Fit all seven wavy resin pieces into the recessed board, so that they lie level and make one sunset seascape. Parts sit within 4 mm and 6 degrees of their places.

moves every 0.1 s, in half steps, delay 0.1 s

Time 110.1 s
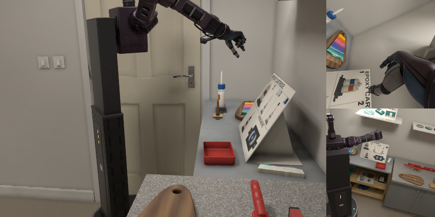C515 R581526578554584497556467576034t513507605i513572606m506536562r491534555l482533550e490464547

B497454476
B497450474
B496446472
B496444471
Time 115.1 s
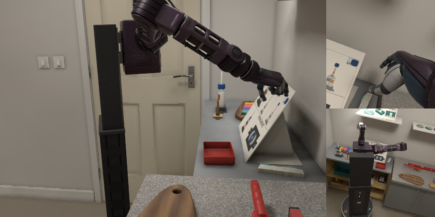C515 R586555482536583542588485454034t513507605i513572606m506536562r491534555l482533550e493489475

R516552475604594529500e530536495
R514558475609600530500e523544494
R510562478609602530500e530542497
R505566483609604532500
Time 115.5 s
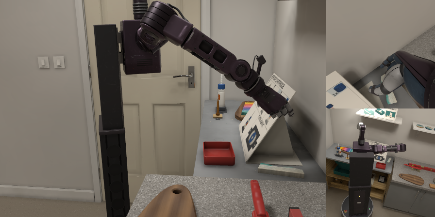C515 R589565477560550562536552423034t513507605i513572606m506536562r491534555l482533550e499496474

R502568487609606534500
R499568494610606536500
R496566503605604535500
R495562509601600536500
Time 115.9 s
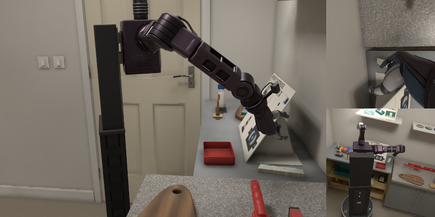C515 R591579473590528533477596483034t513507605i513572606m506536562r491534555l482533550e504504474

R494558515597596534500
R495550521593588533500
R496542525586580530500
R500534524582572529500
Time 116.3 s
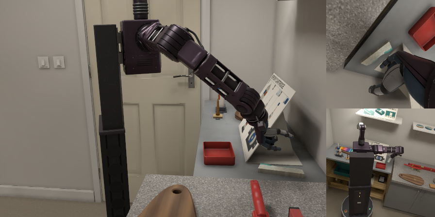C515 R590591475591542493473570566034t513507605i513572606m506536562r491534555l482533550e509512475

R502528524573566526500
R504522522565558521500
R503516520556548517500
R505510515547538514500
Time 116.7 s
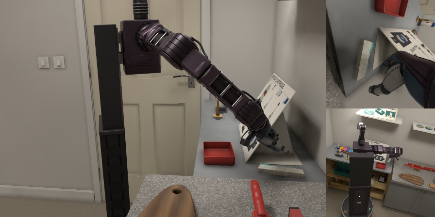C515 R590597479577562482499529596034t513507605i513572606m506536562r491534555l482533550e511516476

R504506513536528510500
R504504510526520508500
R501502506515512504500
R501500504
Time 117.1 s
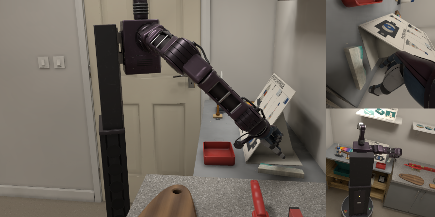C515 R591599481567573485521501598034t513507605i513572606m506536562r491534555l482533550e512519477

hold
hold
hold
R501524504
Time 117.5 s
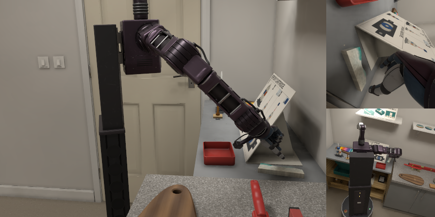C515 R591599481567573485522500597034t513507605i513572606m506536562r491534555l482533550e512519477

R503550506
R501558506
R501550504
R498538502
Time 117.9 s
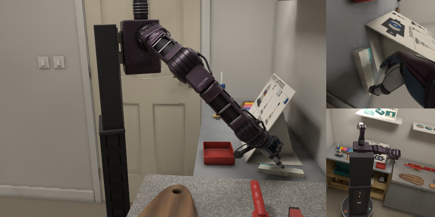C515 R591609482567573485522500598034t513507605i513572606m506536562r491534555l482533550e515526479

R498526502
R498514502t500505500i500496500
R500508502t500502500i500497500
Rt500505500i500496500
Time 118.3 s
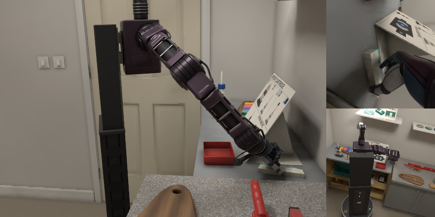C515 R591614482567573485522500597030t513509605i513569606m506536562r491534555l482533550e517532482

Rt500500499i500499500
R498498502t500499500i500501500
Rt500510500i500489500
Rt500512500i500488500
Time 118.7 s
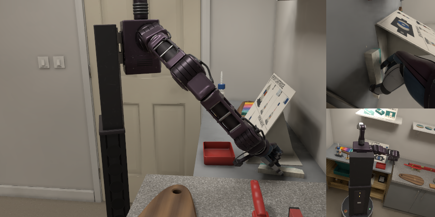C515 R591614482567573485522500597027t513512605i512566606m506536562r491534555l482533550e517532482

Rt500512500i500487500
Rt500503500i500497499
Rt500505499i501492498
Rt501510497i502487496m500500498r500500497l501500498
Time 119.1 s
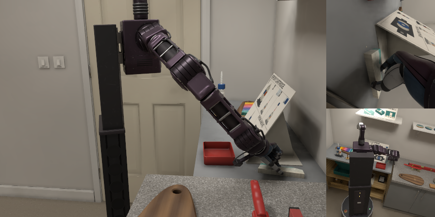C515 R591614482567573485522500597018t513517605i512560606m506536562r491534555l482533550e517532482

Rt501513496i502485496m500500497
hold
Rt501515497i502486497m500500497r500500498l500500498
Rr500500498
